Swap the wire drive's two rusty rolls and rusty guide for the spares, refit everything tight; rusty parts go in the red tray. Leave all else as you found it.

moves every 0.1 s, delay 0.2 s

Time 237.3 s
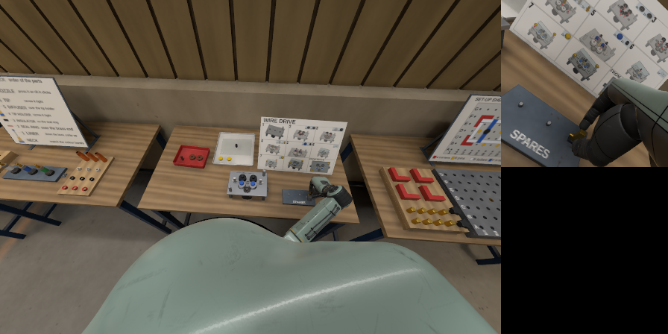C556 R585708351500600500507500600008t519537649i521575650m508553590r487548580e521661267 E474556

Rt500505500i500496500
Rt500504500i500496500
Rt500504500i500496500
Rt500504500i500496500
Rt500501500i500499500
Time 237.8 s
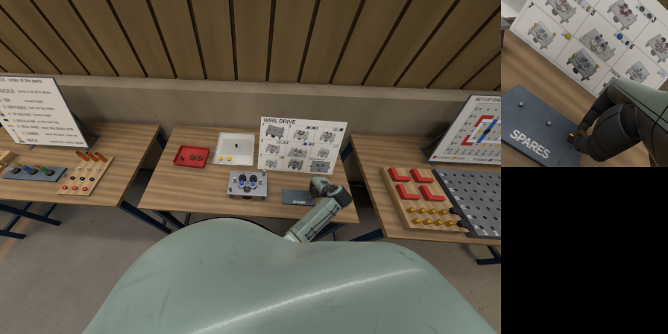C556 R585708351500600500507500600000t519544649i521570650m508553590r487548580e521661267 E474556

Rt501505498i501495498m500500498r500500499
Rt501509496i502490496m500499496r500500496
Rt501511496i502489496
Rm500500496r500500496
Rm500500496r500500497
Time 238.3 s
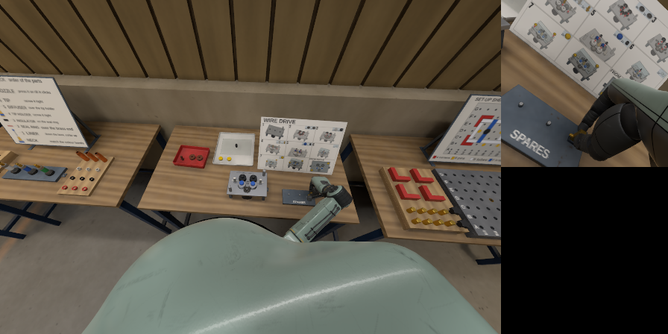C556 R585708350500600500507500600000t520545648i522567650m508552587r487548577e521661267 E474556

Rm500500496r500500497
Rm500500496r500501497
R500499500
R500494500m500500496r500501497
R500487500
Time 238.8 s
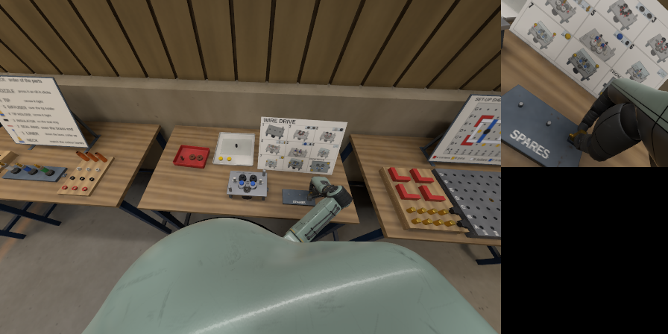C556 R585708351500600500507500600000t519545648i522567650m508552580r487549572e521661267 E474556

R500481500m500501497r500501497
R497477500
R484473502
R470471505t502510497m500501499r500502499
R460473506
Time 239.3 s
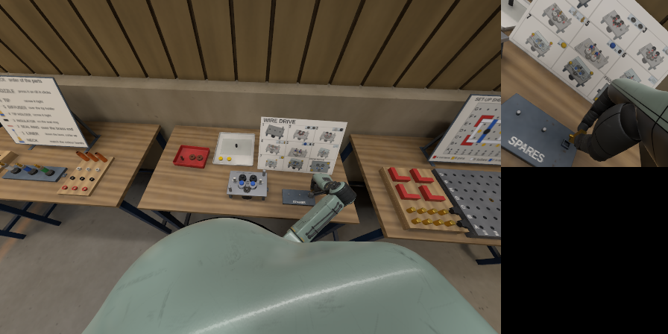C556 R583699351500600500508500600000t519545648i522567650m508553577r487550568e521661267 E474556

R455477507
R453481508
R452483508
R451485508
R451486507
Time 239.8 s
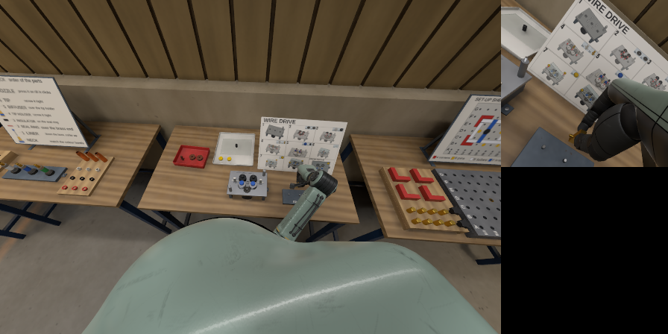C556 R560686355501600500508500600000t519545648i522567650m508554576r487552567e512663265 E474556

R450487507
R450488508
R450490508
R450492508
R450494508
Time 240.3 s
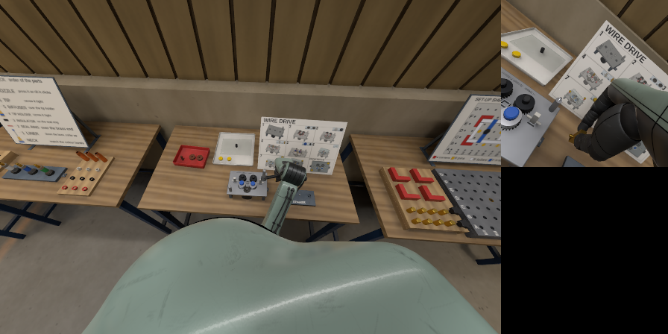C556 R533678359501600500508500600000t519545648i522567650m508554576r487552567e503665262 E474556

R450497508
R450502508
R453509508
R467521505
R482530502
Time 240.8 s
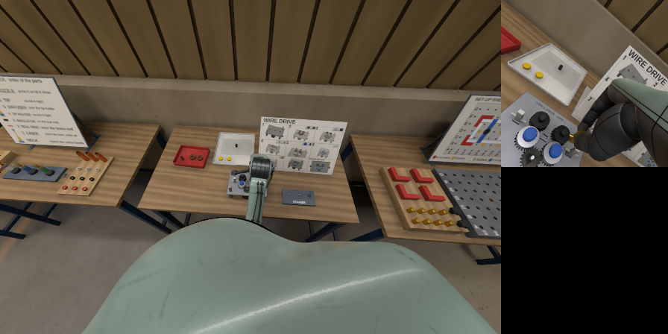C556 R503678364501600500508500600000t519545648i522567650m508554576r487552567e497665260 E474556

R493527500
R500519500
R501510500
R501503500
Rt503510497
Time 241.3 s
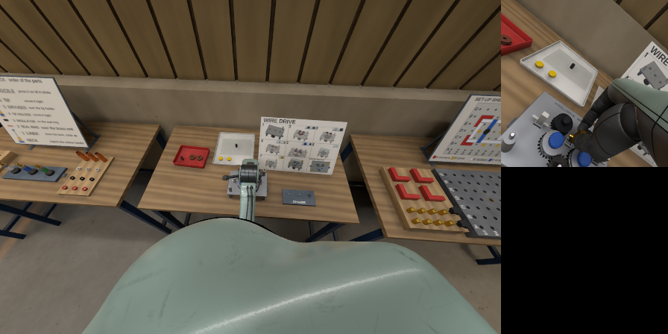C556 R498690365500600500507500600000t519545648i522567650m508554576r487552567e496666255 E474556

R500500500
R500500500500501500500
R500501500501503500500
R500502499502506500500
R500502499502507500500
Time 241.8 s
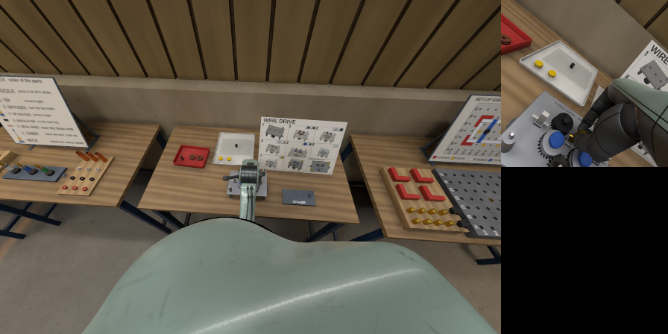C556 R498690365500600500509500600000t520545648i522567650m508554576r487552567e496666255 E474556

R500502499502506500500
R500501499502504500500
hold
hold
hold
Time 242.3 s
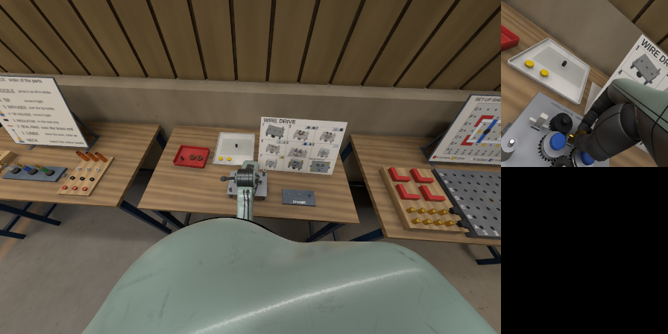C556 R498691364500600504518496598000t520545648i522567650m508554576r487552567e496666252 E474556

R500501500500499500500
R500502500499497500500
R500503500
R501504500500499500500
R501504500
hold
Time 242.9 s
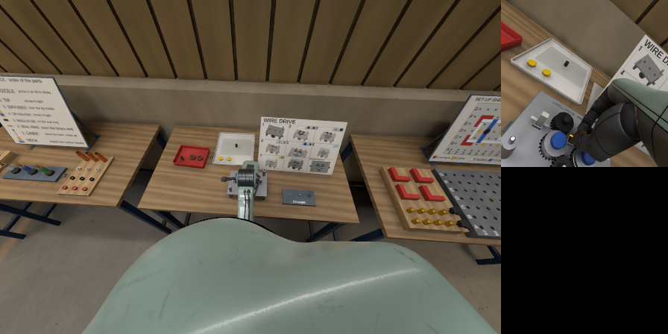C556 R498692364500600503516497599000t520545648i522567650m508554576r487552567e496666252 E474556

hold
hold
R500503500
R500505500
hold
hold
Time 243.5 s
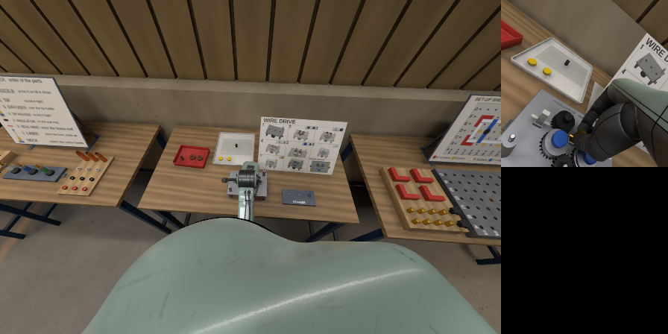C556 R498694364500600503516497599000t520545648i522567650m508554576r487552567e496666251 E474556

hold
Rt501505499i500495499
Rt500501500i500499500
Rt500499500i500501500
hold
Rt500499499i500501499
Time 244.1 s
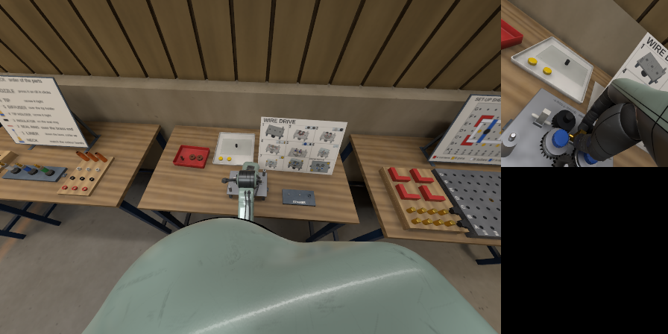C556 R498694365500600503516497599000t520544649i522569650m508554576r487552567e496666251 E474556

Rt500499500
Rt500495500i499505500m500500501r500500501
R499501500t500495500i499505500m500501504r500498505
Rm500498508r500499506
R500500500t500498500i500502500m500498509r500499506
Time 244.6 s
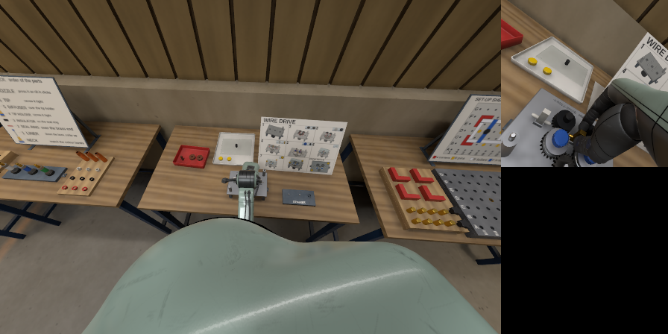C556 R498694365500600503516497599003t519541648i521572650m508554576r487552568e496666251 E474556

Ri500501501r500499506
Rt500499501r500498505
Rm500500503r500498504
hold
Rm499500503
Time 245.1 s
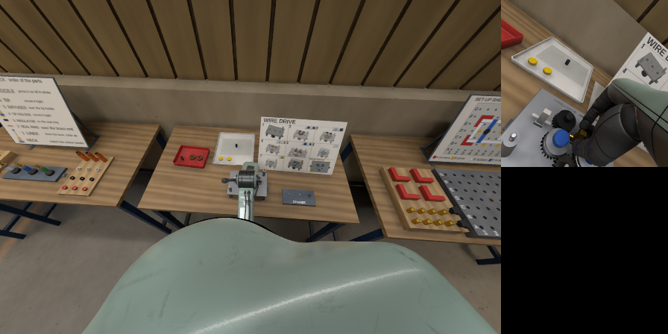C556 R498694365500600503516497599007t519537649i521575650m508552586r487549578e496666251 E474556

R500496500r500500501
R500488499m500500501
R500482500
R500480500
R500484500
R500493500
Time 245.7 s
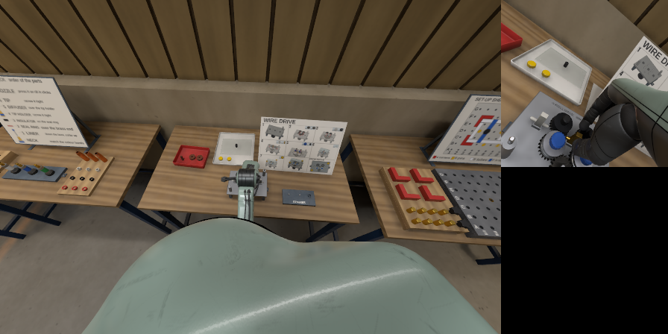C556 R498690364500600503516497599007t519537649i521575650m508552590r487548580e496666252 E474556

hold
R500500500
hold
Rt500498500i500503500m500500501
Rt500488502i500515502m499501513
Rt500471502i502530502m498516539
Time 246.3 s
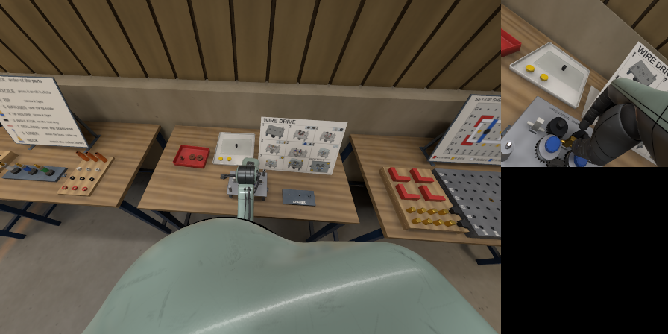C556 R498686364500600503516497599007t519537649i521575650m508552590r487548580e496666254 E474556

Rt500459499i506540499m498549554
Rt500463496i508533497m500562543
Ri507520496m502554518
Rm502530503
hold
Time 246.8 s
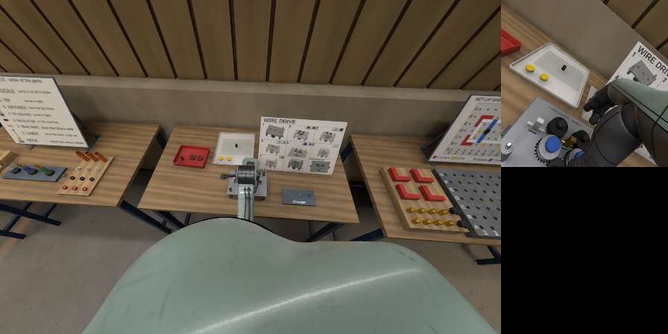C556 R498686364500600503516497599102t519493649i528622650m506606650r487548580e496666254 E474556

hold
R498492506t500507502i501501500m500499500
R496486514500499500500t500511502i501498500m500495500
R493485527t501513501i501495499m500492499
R490487539499499500500t501512500i500492499m500490500
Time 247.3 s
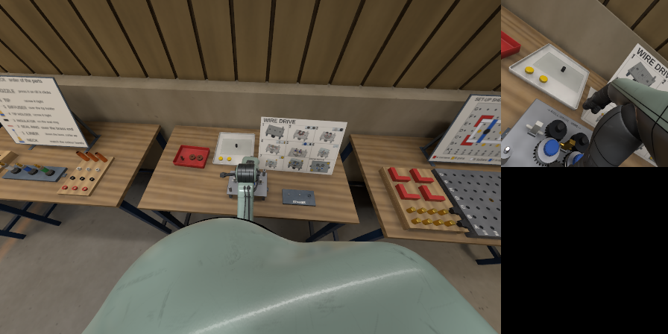C556 R497682367500600504515497599109t519493649i531620651m508624650r487548580e496665258 E474556

R488490547499499500500t500510500i500491499m500489500
R487494549499499500500t500509500i500491500m500489500
R487497549500498500500t500510500i500490500m500489500
R487498550t500511500i500490500m500490500
R487500550501499500500t500510500i500489500m500489500
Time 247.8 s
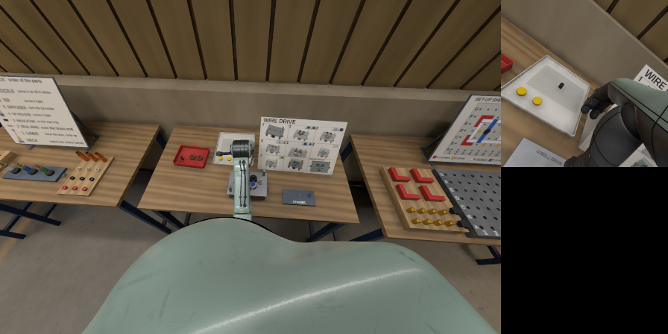C556 R492678389500600501513499599079t520509649i531607650m508608650r487548580e495661278 E474556

R487502550501499500500t500509500i500489500m500489500
R487504549501498500500t500508500i500489500m500489500
R487505548t500508500i500489500m500489500
R488506545501499500500t500509500i500490500m500489500
R489507542501499500500t500509500i500490500m500489500
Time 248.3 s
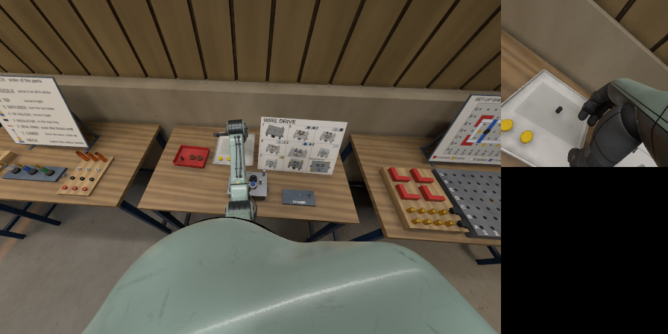C556 R485679416500600500510500599047t520524649i531589650m508591650r487548580e492650302 E474556

R490509537501499500500t500505500i500495500m500495500
R492511532501499500500t500504500i500495500m500495500
R493512528t500501500i500499500m500499500
R494513523t500505498i500497499m500497499r500500498
R496515516501499500500t500501500i500499500m501500500r499500500
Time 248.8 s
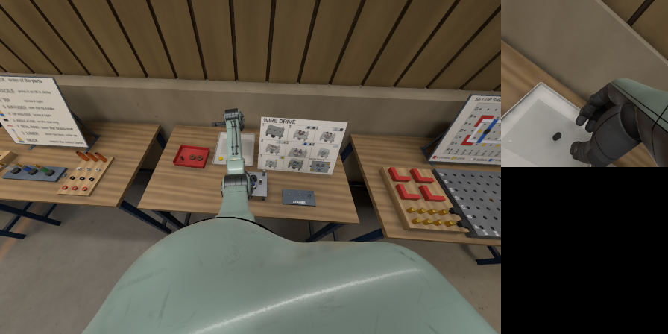C556 R480684437500600499508501600025t520533649i531578650m508578650r487548580e489634321 E474556

R498512508t500504499i500498499m500498499r500500499
Rt500507499i500496499m500496499r500501497
Rt500499500i500501500m500499500r500500501
Rt500497501i500502501m500501501
hold
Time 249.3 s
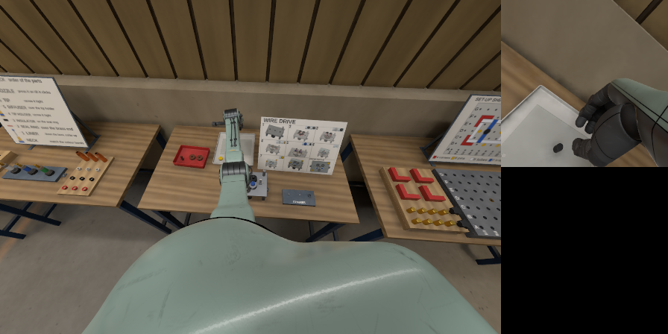C556 R478689443500600499507501600015t520540648i531574649m508575649r486549577e488626328 E474556

hold
R500501500
R501502501
hold
hold
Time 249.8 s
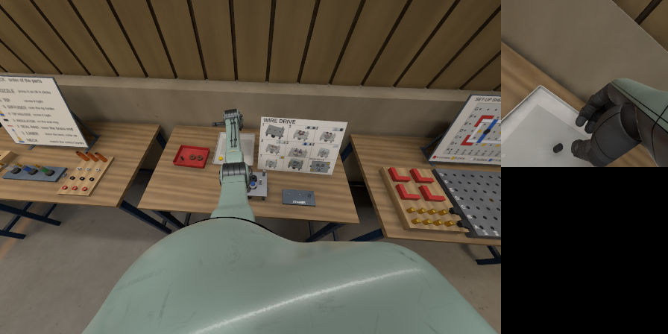C556 R478689443500600500507500600022t520535649i531577650m508576650r486548580e488626328 E474556

hold
R500502500
R500509500e500510499
R500518500e500520499
R500524500e500524499
R499524501e500522500
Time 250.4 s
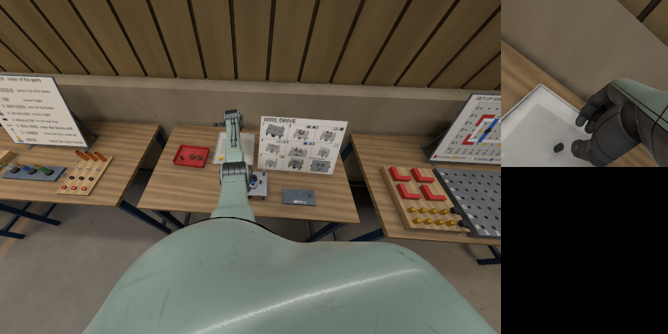C556 R478690444500600500507500600022t520535649i531577650m508577650r486548580e488624328 E474556

R500523500e500522499
R500518499e500523499
R500510499e500515499
hold
hold
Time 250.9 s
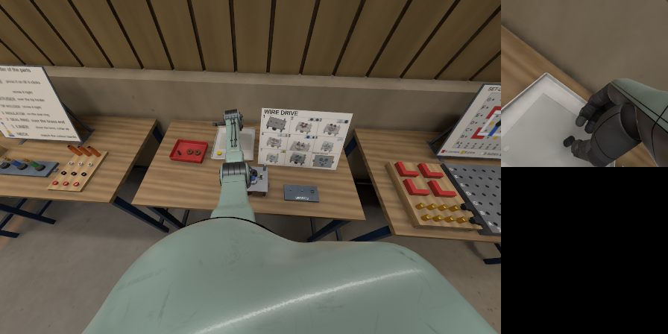C556 R478690444500600499507501600022t520535649i531577650m508577650r486548580e488625328 E474556

R500500500
hold
hold
R500505500
R500511499501499500500
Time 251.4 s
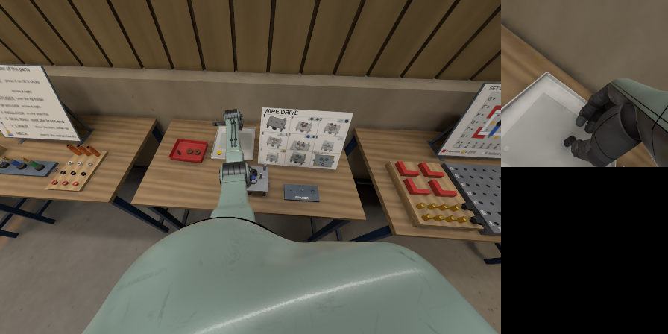C556 R478689444500600500507500600022t520535649i531577650m508577650r486548580e488626328 E474556

R500517499
R500520499500499500500
R500518500
R500514500
R500508500
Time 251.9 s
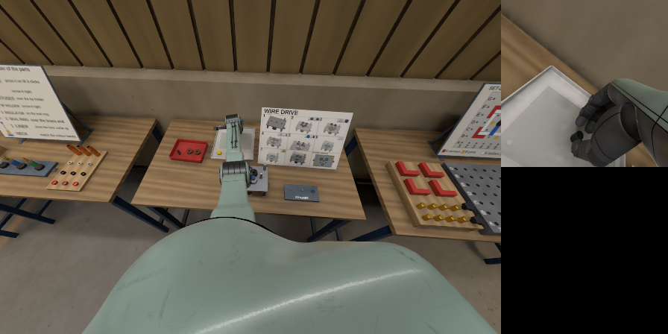C556 R478697443500600500506500600022t520535649i531577650m508577650r486548580e488625328 E474556

hold
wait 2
Rt500501500
Rt500505500i500496500m500496500
Rt500506500i500495500m500495500
Rt500505500i500495500m500495500
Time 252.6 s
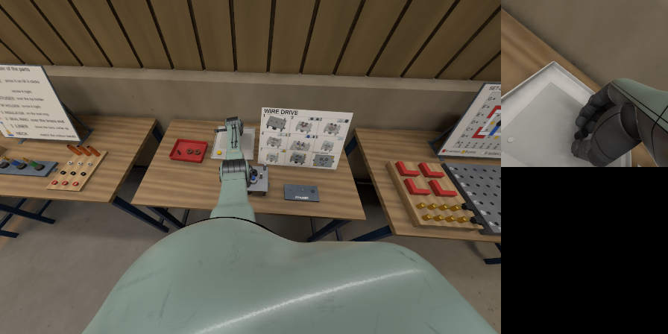C556 R478700444500600500506500600022t520536649i531577650m508577650r486548580e488624329 E474556

Rt500505500i500495500m500495500
Rt500505500i500495500m500495500
Rt500499500i500494500m500495500
Rt500502499i500499499m500499499
Rt500509497i499497498m500496497r500500498
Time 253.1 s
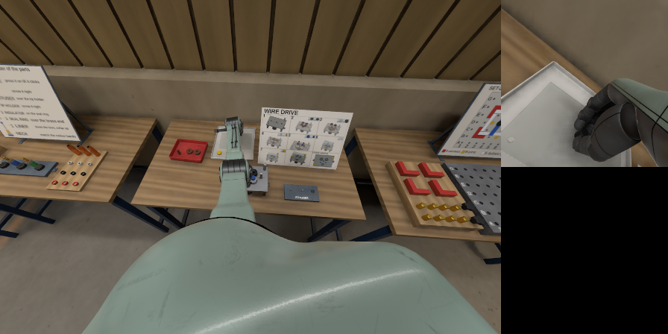C556 R478700444500600500506500600009t520542649i531570650m508570650r486548580e488624329 E474556

Rt501517495i499496498m500495497r500500496
Rt502519494i498493498m500492497
R500500500r500500496
Ri498492497m499491496r500500497
Rr500500497
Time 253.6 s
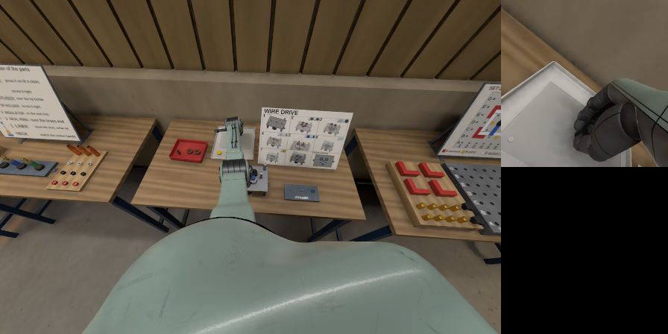C556 R478700443500600500506500600006t520544649i531568650m508569650r486548577e488624329 E474556

Rr500501497
Rt501514495i499494498m500493497r500501497
Rt501512496i499495498m500495497r500501497
Rr500501497
R500499500r500501497
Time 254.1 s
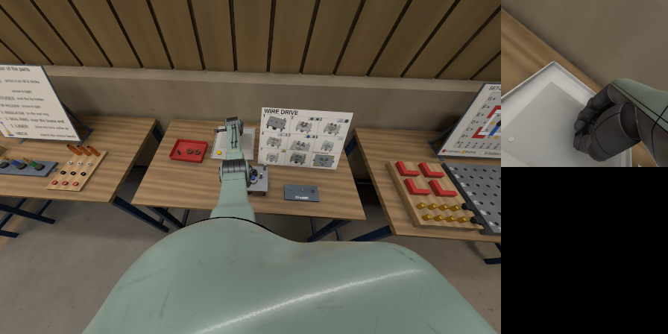C556 R478700444500600500506500600005t520544649i530568650m508569650r486549572e488624329 E474556

Rr500501498
hold
hold
R500498500
R500494500e501494500
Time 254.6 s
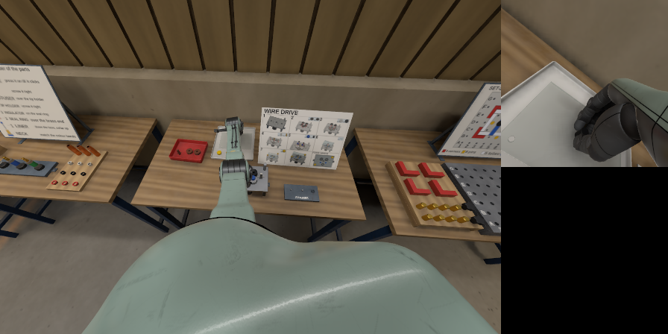C556 R478700443500600500506500600006t520544648i531568650m508569649r486551568e488624329 E474556

R500486500e501485500
R500478500e501480500
R500474499m499493498r500501500e501481499
R500474499t501514496i499493498e501482498
R500478500t501516495m500492497e501480500
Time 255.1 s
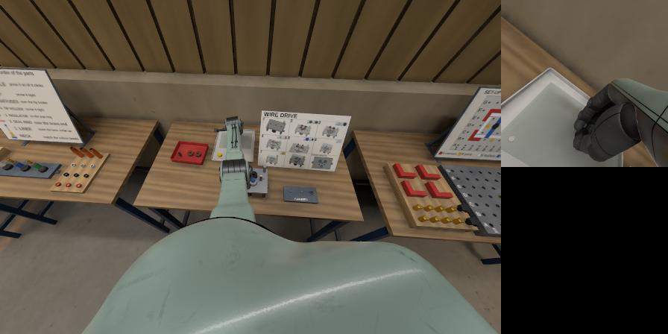C556 R478699443500600500506500600006t520544648i531568650m508569650r486551568e488624329 E474556

R500485500i499492497m500492496e500477502
Ri498492497e500484502
hold
hold
hold
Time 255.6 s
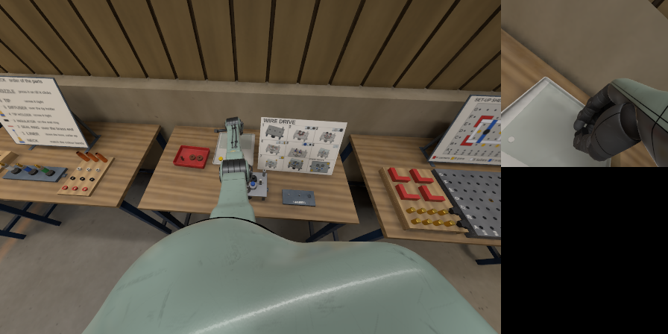C556 R478701443500600500506500600005t520544649i531568650m508569650r486552568e488624329 E474556

hold
R500491497
R500484493
R500482487
R500483481
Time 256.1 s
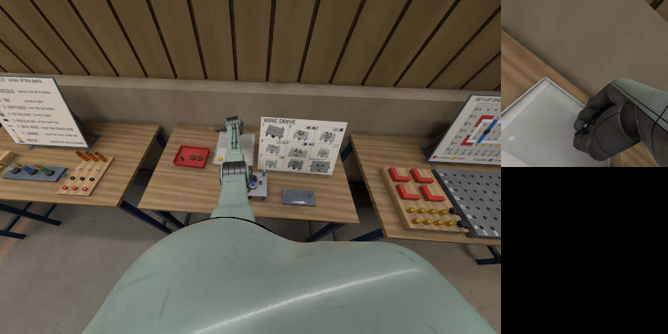C556 R478698442500600500506500600005t520544649i531568650m508568650r486552568e488625328 E474556

R500483477
R500484473
R500485469
R500486465
R500486460
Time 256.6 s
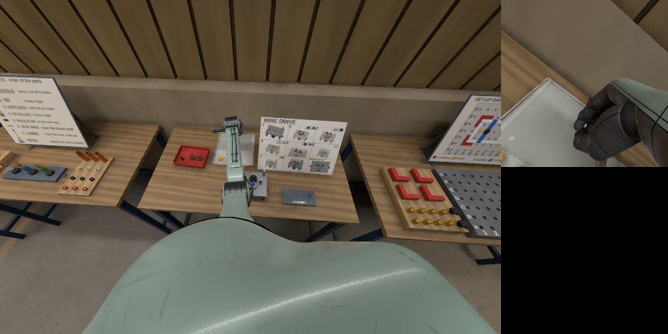C556 R478689431500600501506499600005t520544649i531568650m508568650r486552568e489639316 E474556

R500486456
R501487452
R502488450
R502488450
R502489450
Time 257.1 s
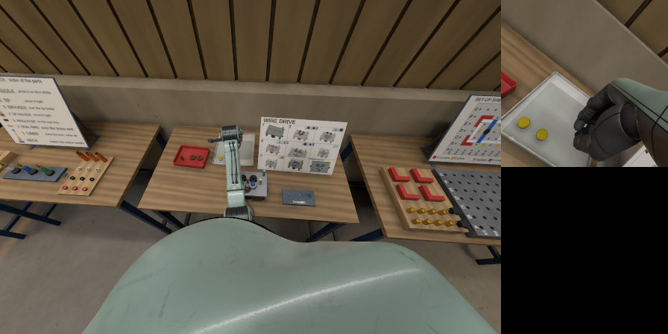C556 R478681407500600501506499600005t520544649i531568650m508568650r486552568e490652297 E474556

R502490449
R502491449
R503491449
R504492448
R504492449
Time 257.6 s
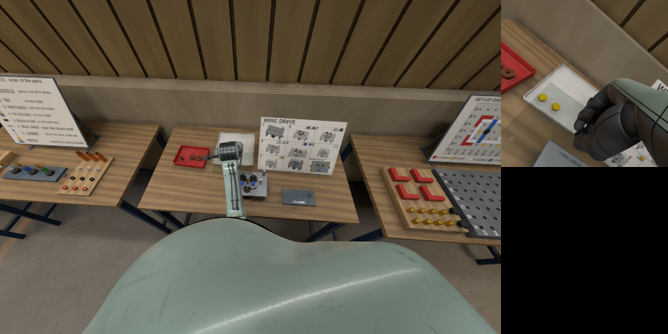C556 R479675379500600502506498600005t520544649i531568650m508568650r486552568e492662276 E474556

R505492449498501500500
R507493449
R508494451499498500500
R511495460499487500500
R513497470499475500500
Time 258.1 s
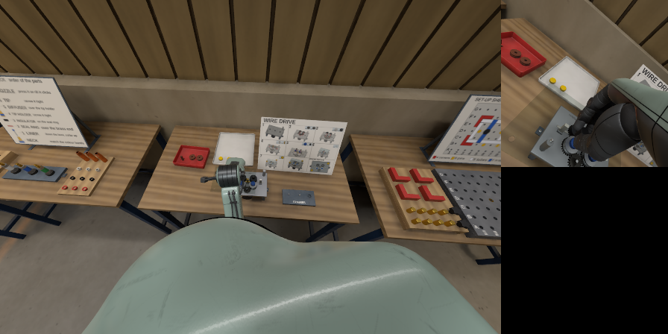C556 R482671351500600501506499600005t520544649i531568650m508568650r486552568e495666254 E474556

R514499476499470500500
R516501494499489500500
R518504518499518500500
R518507534499532500500
R515509543499523500500
